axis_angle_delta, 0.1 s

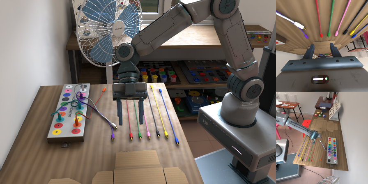R 597 47 58, 23 66 -71, -94 34 0, 54. Camera 869 646 545, -38 -78 -50, -90 43 2

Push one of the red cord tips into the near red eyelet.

position: 0.0 0.0 -1.1; rotation: 0.05 -1.00 -0.04 0.1
